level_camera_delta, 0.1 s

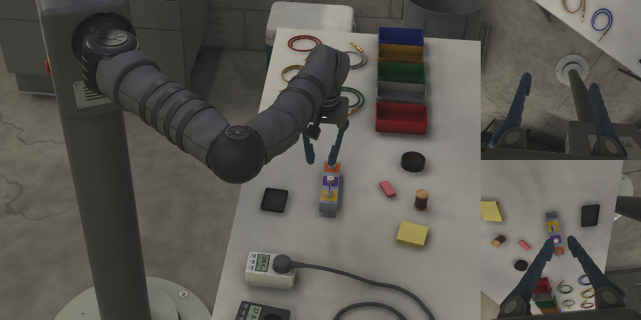R 164 1108 1337, 2 100 10, -99 1 15, 30. L -113 904 1826, 0 100 0, 21 0 -98, 124. Camera 1250, -1 64 77, 100 1 0

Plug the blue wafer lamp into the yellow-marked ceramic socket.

R484475503500500501500 L500500500
